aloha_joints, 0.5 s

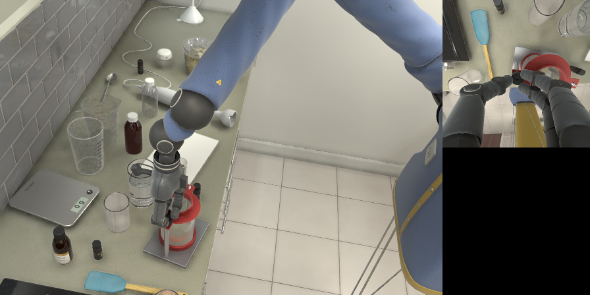R joints 128 -4 -138 95 -37 34 -75, 759 125 1088, -1 -1 -100, -10 -99 1, 12, tips 0 -18 176, 15 18 178, -15 15 177. Torso joints 773. Base. Camera 559 892 2022, 8 -75 -66, -98 -18 8
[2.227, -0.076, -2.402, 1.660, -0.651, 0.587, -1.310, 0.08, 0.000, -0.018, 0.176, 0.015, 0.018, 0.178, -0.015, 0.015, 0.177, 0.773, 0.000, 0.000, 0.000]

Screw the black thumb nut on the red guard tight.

[2.124, 0.007, -2.246, 1.636, -0.873, 0.514, -0.997, 0.00, 0.000, -0.014, 0.175, 0.015, 0.015, 0.177, -0.015, 0.014, 0.177, 0.772, 0.000, 0.000, 0.000]
